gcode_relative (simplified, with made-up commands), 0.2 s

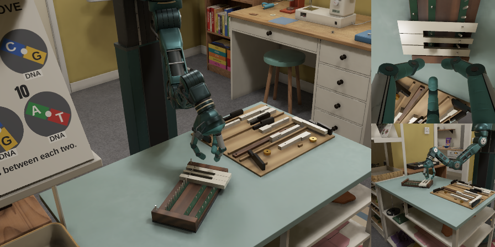R 584 -223 92, 1 2 -100, -100 1 -1, 35, tips 0 -26 153, 22 13 152, -22 13 152. Base. Camera 1479 -984 836, -71 53 -47, 62 78 -6

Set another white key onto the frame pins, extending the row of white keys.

G91 G1 X8.2 Y52.3 Z1.6 A-0.1 B0.0 C9.1 S35.3
M100 (thumb) 0.0 1.1 -0.5
M100 (index) -1.0 -0.4 -0.6
M100 (middle) 1.2 -0.6 -0.5
